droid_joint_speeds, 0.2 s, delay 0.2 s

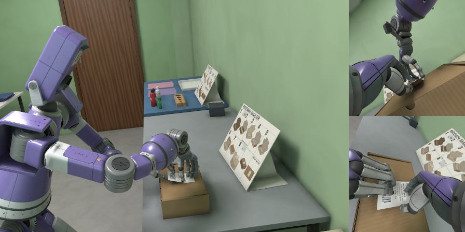R joints 93 19 -72 74 70 -67 -5, 577 4 104, -10 -14 -99, 56 81 -17, 38, tips 15 20 124, 21 73 125, 4 74 125, -12 74 122. L joints 50 27 -71 113 124 73 -95, 512 23 117, 80 0 -60, -60 0 -80, 17, tips 15 -29 124, 21 -61 126, 4 -61 126, -12 -61 122. Torso joints 443. Base. Camera 489 -1153 779, 5 94 -33, 99 -9 -9

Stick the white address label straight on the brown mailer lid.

[-0.01, 0.00, 0.00, 0.00, 0.00, 0.00, 0.00, 0.58, 0.000, 0.000, 0.000, 0.000, 0.000, 0.000, 0.000, 0.000, 0.000, 0.000, 0.000, 0.000, 0.03, 0.05, -0.11, 0.13, 0.04, 0.14, -0.02, 0.85, 0.000, -0.008, -0.002, 0.000, 0.000, 0.000, 0.000, 0.000, 0.000, 0.000, 0.000, 0.000, 0.002, 0.000, 0.000, 0.00]
